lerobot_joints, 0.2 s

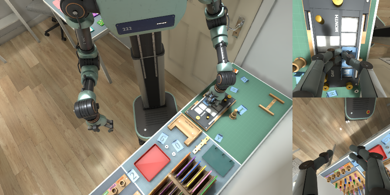R joints -5 11 114 12 -109 -85, 381 -281 202, 0 0 -100, 0 100 0, 41, tips 0 -30 145, 12 28 147, -12 28 147. L joints -28 24 101 29 -71 36, 253 324 51, 2 -13 -99, -83 -55 6, 0, tips 0 9 146, 12 -6 147, -12 -6 147. Torso joints 910. Base. Camera 738 -23 1069, -50 -2 -87, 12 99 -10
{"right_j1.pos": -5.0, "right_j2.pos": 11.2, "right_j3.pos": 114.1, "right_j4.pos": 11.7, "right_j5.pos": -108.7, "right_j6.pos": -85.2, "right_grip.pos": 32, "right_thumb_x.pos": 0.0, "right_thumb_y.pos": -29.5, "right_thumb_z.pos": 145.5, "right_index_x.pos": 11.5, "right_index_y.pos": 28.3, "right_index_z.pos": 146.6, "right_middle_x.pos": -11.5, "right_middle_y.pos": 28.3, "right_middle_z.pos": 146.6, "left_j1.pos": -28.3, "left_j2.pos": 23.6, "left_j3.pos": 101.2, "left_j4.pos": 29.4, "left_j5.pos": -70.6, "left_j6.pos": 35.7, "left_grip.pos": 0, "left_thumb_x.pos": 0.0, "left_thumb_y.pos": 8.9, "left_thumb_z.pos": 145.6, "left_index_x.pos": 11.5, "left_index_y.pos": -6.5, "left_index_z.pos": 146.9, "left_middle_x.pos": -11.5, "left_middle_y.pos": -6.1, "left_middle_z.pos": 147.1, "t1.pos": 910.5, "forward.pos": 0.0, "left.pos": 0.0, "turn_left.pos": 0.0}

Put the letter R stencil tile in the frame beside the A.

{"right_j1.pos": -5.0, "right_j2.pos": 11.2, "right_j3.pos": 114.1, "right_j4.pos": 11.7, "right_j5.pos": -108.7, "right_j6.pos": -85.2, "right_grip.pos": 33, "right_thumb_x.pos": 0.0, "right_thumb_y.pos": -29.5, "right_thumb_z.pos": 145.5, "right_index_x.pos": 11.5, "right_index_y.pos": 28.5, "right_index_z.pos": 147.0, "right_middle_x.pos": -11.5, "right_middle_y.pos": 28.5, "right_middle_z.pos": 147.0, "left_j1.pos": -28.0, "left_j2.pos": 24.0, "left_j3.pos": 100.5, "left_j4.pos": 29.8, "left_j5.pos": -70.3, "left_j6.pos": 35.5, "left_grip.pos": 0, "left_thumb_x.pos": 0.0, "left_thumb_y.pos": 3.8, "left_thumb_z.pos": 143.5, "left_index_x.pos": 11.5, "left_index_y.pos": -2.5, "left_index_z.pos": 145.5, "left_middle_x.pos": -11.5, "left_middle_y.pos": -2.2, "left_middle_z.pos": 145.7, "t1.pos": 910.5, "forward.pos": 0.1, "left.pos": 0.0, "turn_left.pos": 0.0}
